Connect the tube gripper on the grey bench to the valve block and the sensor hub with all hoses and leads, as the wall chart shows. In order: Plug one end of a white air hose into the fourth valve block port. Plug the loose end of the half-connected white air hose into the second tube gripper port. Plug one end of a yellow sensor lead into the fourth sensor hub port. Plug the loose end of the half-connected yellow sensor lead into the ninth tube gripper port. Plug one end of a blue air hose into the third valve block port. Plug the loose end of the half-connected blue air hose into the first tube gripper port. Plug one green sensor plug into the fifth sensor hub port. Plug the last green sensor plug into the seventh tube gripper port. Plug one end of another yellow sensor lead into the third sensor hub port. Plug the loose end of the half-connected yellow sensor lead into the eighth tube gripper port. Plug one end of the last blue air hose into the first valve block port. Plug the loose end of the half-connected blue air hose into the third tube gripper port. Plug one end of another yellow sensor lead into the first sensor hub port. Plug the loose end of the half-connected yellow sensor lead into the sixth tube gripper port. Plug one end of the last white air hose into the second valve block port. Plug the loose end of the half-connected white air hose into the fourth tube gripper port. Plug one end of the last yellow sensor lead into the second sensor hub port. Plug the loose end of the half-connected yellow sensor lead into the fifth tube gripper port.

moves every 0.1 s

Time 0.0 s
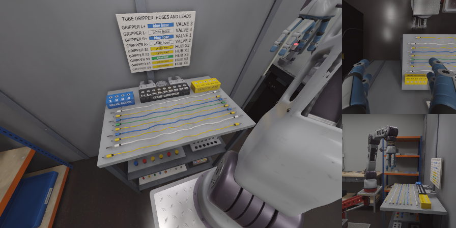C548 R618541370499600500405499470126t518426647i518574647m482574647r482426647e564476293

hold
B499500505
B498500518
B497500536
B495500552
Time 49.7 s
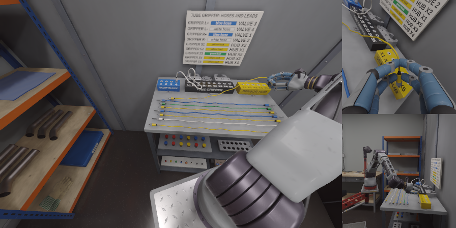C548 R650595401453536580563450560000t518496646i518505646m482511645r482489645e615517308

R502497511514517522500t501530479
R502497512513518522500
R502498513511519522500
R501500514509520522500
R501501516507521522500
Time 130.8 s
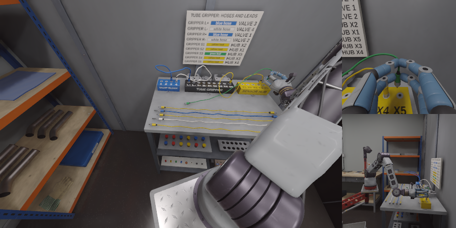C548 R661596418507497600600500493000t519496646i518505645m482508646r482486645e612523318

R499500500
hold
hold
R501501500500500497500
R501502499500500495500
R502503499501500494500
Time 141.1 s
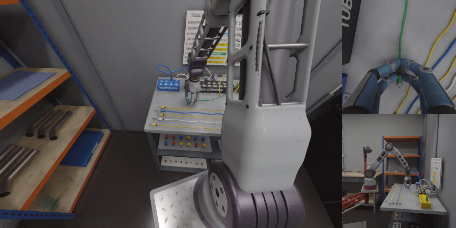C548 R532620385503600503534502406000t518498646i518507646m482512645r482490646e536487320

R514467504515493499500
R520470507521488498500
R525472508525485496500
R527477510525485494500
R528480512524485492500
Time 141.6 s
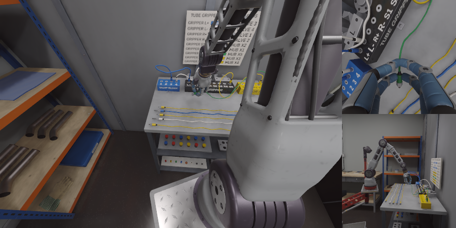C548 R543605390503592538552531421000t518498646i518507646m482512645r482490646e540477302

R530483513524485490500
R531485513523485489500
R532487514523487487500
R534489516523488485500
R534491517522489483500
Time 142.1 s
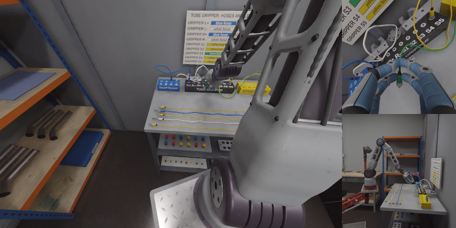C548 R558597398506568573577543453000t518498646i518507646m482512645r482490646e546476299

R533493518521490482500
R532494519522491481500
R531497520522492481500
R530499521522493481500
R529502522521494480500
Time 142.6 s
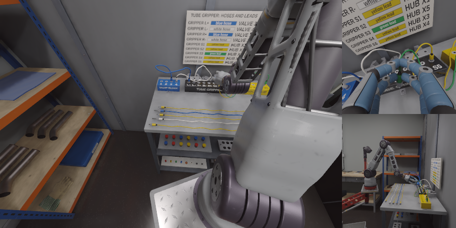C548 R575593409509534594595527481000t518498646i518507646m482512645r482490646e558485314

R527505523521495480500
R522507523520496483500
R517508522517497486500
R511509519513498490500
R506509516509499493500
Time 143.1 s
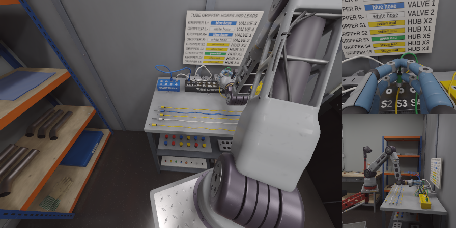C548 R585595420508502600600503492000t518498646i518507646m482512645r482490646e570503332

R502506510
hold
hold
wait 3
Rt500529480
hold
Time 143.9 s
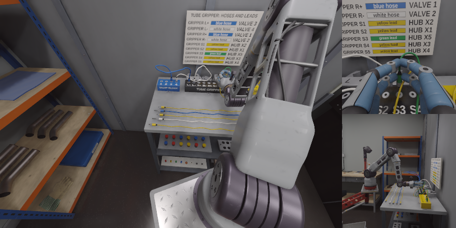C548 R586597423507498600600500493000t518498646i518507646m482512645r482490646e571507335

hold
R494501493
R489503487
R487507485
R490511488
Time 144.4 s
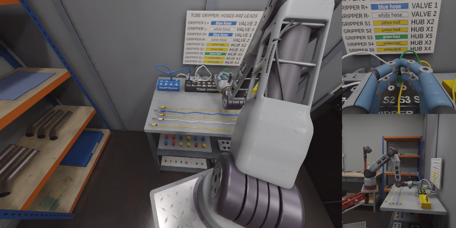C548 R582598418507498600600500493000t518498646i518507646m482512646r482490646e570507336

R493512493
R498510497
R505506499
R511502499
R514500499
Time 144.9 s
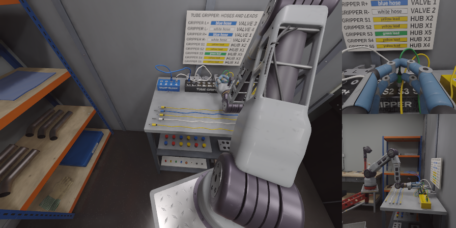C548 R583602416507498600600500493000t518498646i518507646m482512646r482490646e572510338

R515500499
R515500499
R515500499
R514500499
R513499499
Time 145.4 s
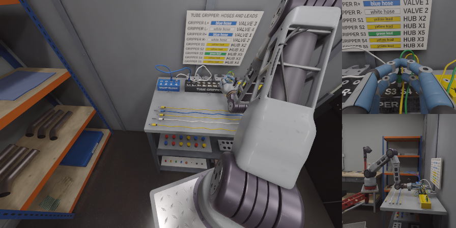C548 R591602416507498600600500493000t518498646i518507646m482512646r482490646e577510336

R506496500
R498492501
R493489504
R490487509
R486491516
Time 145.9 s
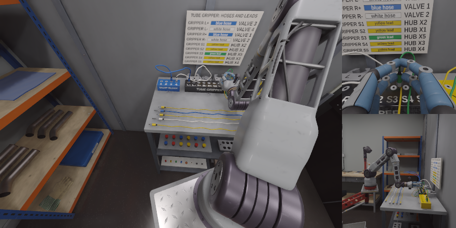C548 R589597418507498600600500493000t518498646i518507646m482512646r482490646e575507334

R485496519
R490499513
hold
R500500501
hold
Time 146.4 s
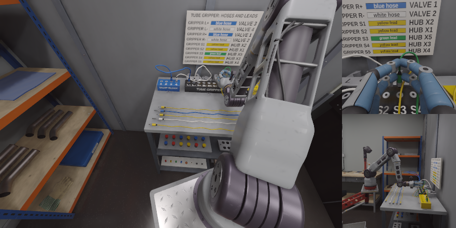C548 R586597423507498600600500493000t518498646i518507646m482512646r482490646e571507335

hold
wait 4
R503501492
R505503484
R506507482
R505511487
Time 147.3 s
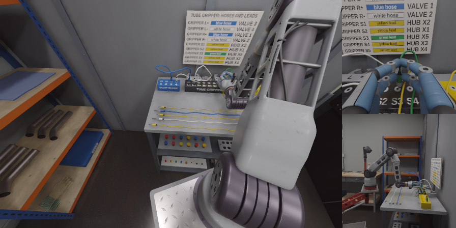C548 R587598418507498600600500493000t518498646i518507646m482512646r482490646e573507335

R503512492
R500510497
R494505500
R488501501
R484500501
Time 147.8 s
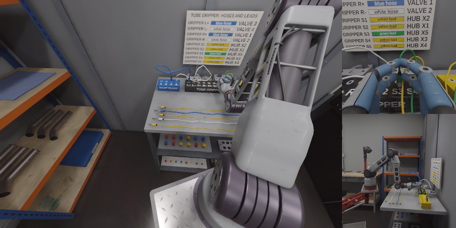C548 R585602416507498600600500493000t518498646i518507646m482512646r482490646e574510337

R484500501
R484500501
R485499501
R492496501
R500492501
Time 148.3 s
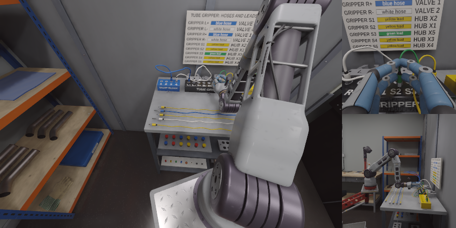C548 R578601417507498600600500493000t518498646i518507646m482512646r482490646e568509338

R508488503
R512487507
R516491513
R517497517
R512500513
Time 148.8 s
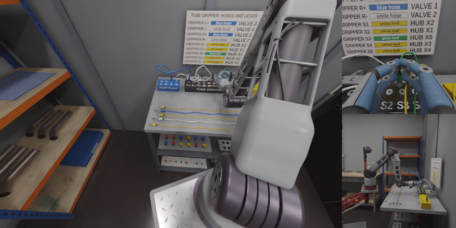C548 R585597421507498600600500493000t518498646i518507646m482512646r482490646e571507335

hold
hold
hold
hold
hold
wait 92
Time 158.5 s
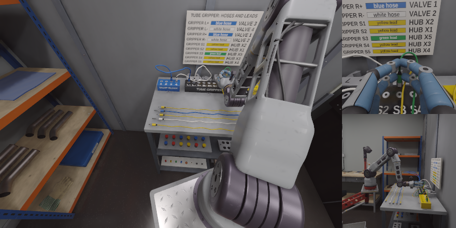C548 R586597423507498600600500493000t518498646i518507646m482512646r482490646e571507335

R497504499503500498500
R495508499505500496500
R495511499
R499509499
R502507500
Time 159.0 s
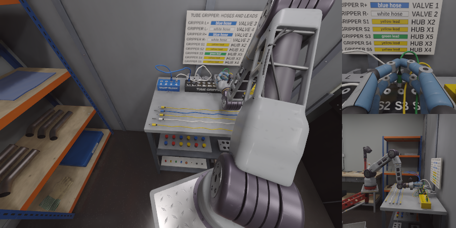C548 R584600422507493600600497493000t518498646i518507646m482512646r482490646e572512339

R504504500
R503503500
R501504500
R500503500
hold
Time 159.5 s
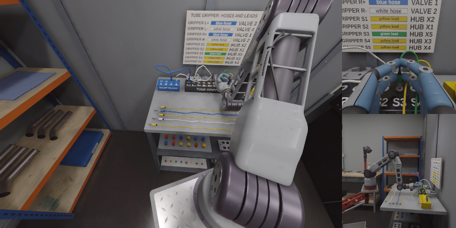C548 R585602422507493600600497493000t518498646i518507646m482512646r482490646e573514340

hold
hold
R500504500
R500507500
R500510500
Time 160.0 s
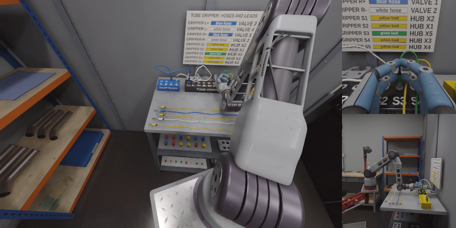C548 R585603422507493599600497493000t518498646i518507646m482512646r482490646e573515341

R500512500
R500513500
R500514500
hold
hold
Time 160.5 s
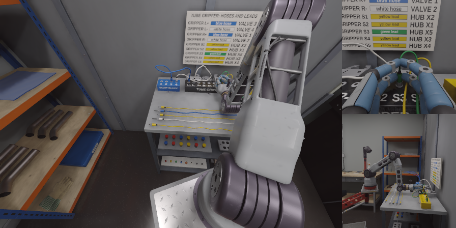C548 R585605423507492599600497493000t518498646i518507646m482512646r482490646e574517343

hold
hold
R500509500
R500506500
R500502500
R500500500
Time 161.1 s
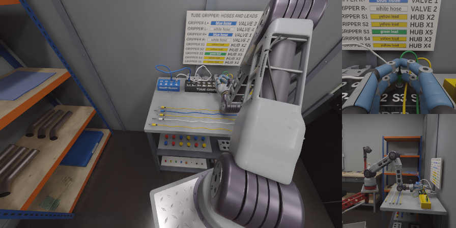C548 R585605422507492599600497493000t518498646i518507646m482512646r482490646e574517342

R500498500
R500498500
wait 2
R500499500t500525483i500462473m500463477r500537476
R500500499t500507493i500482488m500481490r500519489
Rt500486499i500508498m500504499r500495499
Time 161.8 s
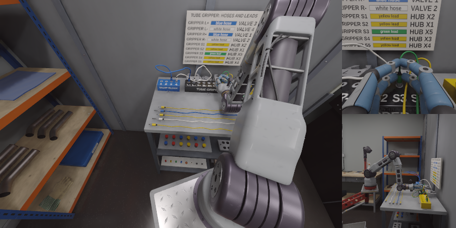C548 R585604422507493600600497493000t518497646i518506646m482512646r482490646e573516341

R500500499t500479501i500518501m500513501r500486501
R500500498i500521502m500514501r500484501
R499500495i500514502m500514501
R499500487498500501500t500496500m500510500r500495500
R498499478495501501500m500506500
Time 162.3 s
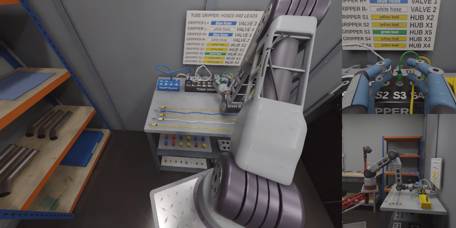C548 R585604419507494600600498493033t518476647i518525647m482528646r482474647e574515340

R499494467491503498500m500499500r500501500
R500491460486504492500m500496500r500501500
R504487459481504484500
R507485464477503476500m500497500
R511484469475501472500
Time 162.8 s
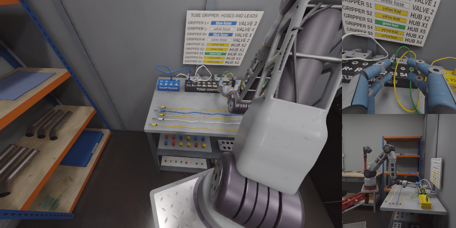C548 R586600401515518597596475490034t518475647i518525647m482526646r482475646e570495324

R515485472474499471500
R519487475474498472500
R521488477473496473500
R525489478472495474500
R529489478471493476500
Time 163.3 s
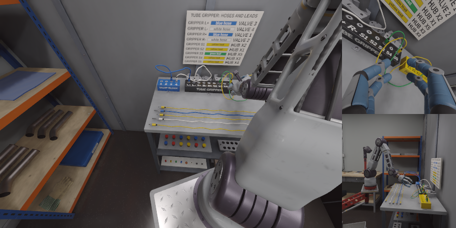C548 R596594387527550582572433518034t518475647i518525647m482525646r482475646e560478299

R533492478469492479500
R537494478467491481500
R540498478466488486500
R542500478466487491500
R541503480470488495500
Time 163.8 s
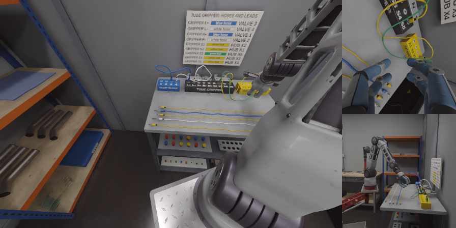C548 R615593375533580551543440567034t518475647i518525647m482525646r482475646e559474289

R535505484476488500500
R533507486479489503500
R537513485477486506500
R544520483474482510500
R542527486476481514500
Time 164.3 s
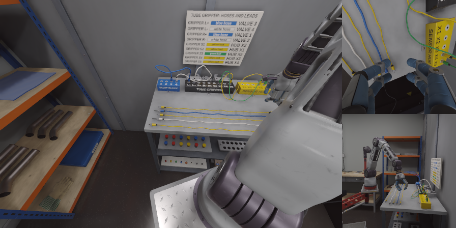C548 R634599366517597520524477594034t518475647i518525647m482525646r482475646e574481297

R533531491481482515500
R521531496487487512500
R512526500492493508500
R504516501
R501508501499499501500
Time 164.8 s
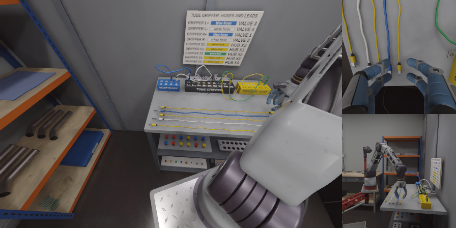C548 R644612363497600500507500600034t518475647i518525647m482525646r482475646e590495309

hold
hold
R499507501i500499500
R499514502t500504500i500496500m500497500r500504500
R498519503t500505500i500495500m500496500r500505500
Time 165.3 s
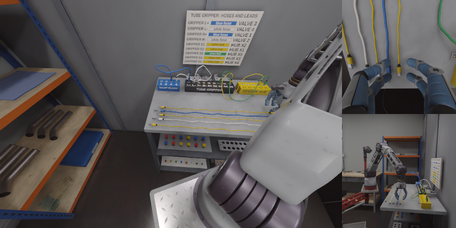C548 R643615364497600500506500600032t518476646i518524647m482524646r482475646e591496310

R499517502t500505500i500495500
R499515501t500503500i500496500m500496500r500504500
R500512500t500506498i500491497m500492498r500509497
R500509500t500501500i500499500m500500501r500501500
R500506500t500501500i500498500m500499500r500502500
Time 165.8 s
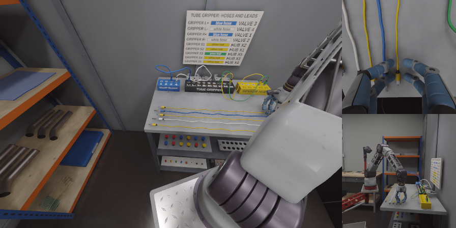C548 R643622364497600500506500600016t518483645i518515645m482517645r482484645e593499312

R500503501t500498501i500503501m500502501r500497501
R500502503r500498501
R501503503
R501506502
R500507501
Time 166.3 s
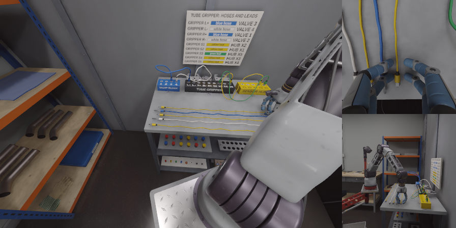C548 R643624365497600500506500600020t518482646i518518646m482519646r482481646e594501313

R500508501
R500508501r500501501
Rm500501501
hold
hold
Rt500503500i500498500m500499501r500502501
